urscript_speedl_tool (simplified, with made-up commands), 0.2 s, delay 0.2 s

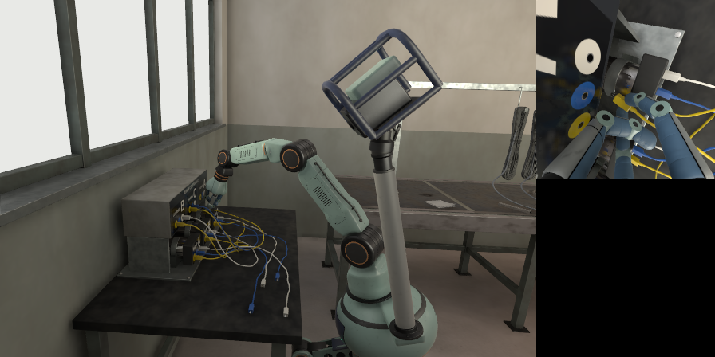R -254 484 1397, -39 91 13, 86 41 -30, 19, tips 0 28 102, 11 1 148, -12 1 148. Base. Camera 599, 1 24 97, 100 -3 0

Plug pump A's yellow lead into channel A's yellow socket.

speedl(in_tool([0.004, 0.003, -0.029, 0.00, 0.00, 0.00]), a=5)
rq_move(248)
set_thumb([0.000, 0.000, 0.000])
set_index([0.000, 0.000, 0.000])
set_middle([0.000, 0.000, 0.000])
set_base([0.000, 0.000, 0.00])
